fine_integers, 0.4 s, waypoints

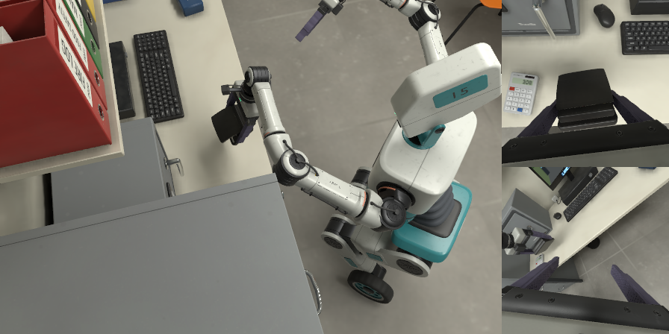R 576 -249 206, 33 62 -71, 15 -78 -61, 128. L 621 155 120, 24 22 -95, 78 -62 5, 114. Camera 125 818 1472, 24 -37 -90, -86 -52 -2
57640,-24857,20570,-24095,-375,-4863,12800,62142,15473,11975,-27025,-13246,-4781,11444

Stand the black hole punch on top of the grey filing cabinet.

57627,-24867,20574,-24093,-373,-4869,12800,64195,15853,13501,-24385,-11020,-10184,10447
